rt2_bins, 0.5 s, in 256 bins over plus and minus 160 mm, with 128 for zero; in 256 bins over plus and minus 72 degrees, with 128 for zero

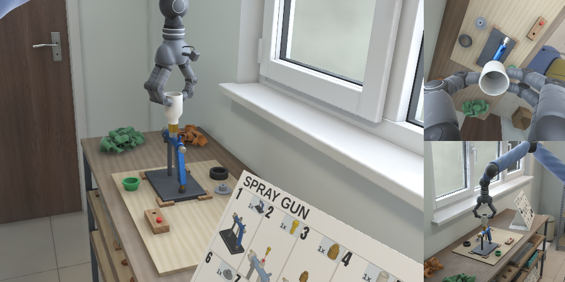R 759 -29 270, 0 0 -100, -97 -24 0, 42, tips 0 -35 160, 15 30 160, -15 30 160. Camera 152 -1059 603, 55 76 -35, 82 -58 3

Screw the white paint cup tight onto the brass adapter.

0 128 128 128 128 128 34 208 128 128 128 128 128 128 128 128 128
